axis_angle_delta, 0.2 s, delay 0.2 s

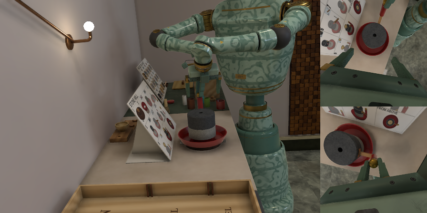R 363 -102 203, 15 -8 -99, -43 -90 1, 24. L 528 42 271, -30 -29 -91, -70 71 0, 110. Base. Camera 1510 770 603, -67 -68 -30, -68 72 -10

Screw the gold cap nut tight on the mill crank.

right position: 0.0 -0.1 -0.1; rotation: -0.01 0.16 -0.99 0.4; gripper: 3.6
left position: 0.0 0.0 0.0
base: 0.0 0.0 0.0
